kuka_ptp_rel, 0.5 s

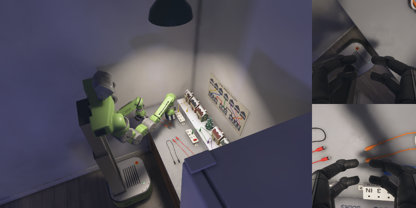R joints -29 30 37 44 103 165 44, 535 49 100, -10 -9 -99, 1 100 -10, 17, tips 19 -17 131, 18 17 131, -18 17 131, -18 -17 130. L joints -2 -56 68 104 113 156 -104, 302 190 52, 0 0 -100, 77 -64 -1, 25, tips 18 20 131, 18 -21 131, -18 -21 131, -18 21 130. Torso joints 690. Base. Camera 78 -1061 1532, 21 67 -71, 93 -36 -7

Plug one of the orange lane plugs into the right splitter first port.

R: PTP_REL {A1 -1.64, A2 9.71, A3 -23.45, A4 14.04, A5 2.54, A6 -1.23, A7 50.71}
R: GRIP(17.7)
L: GRIP(25.2)
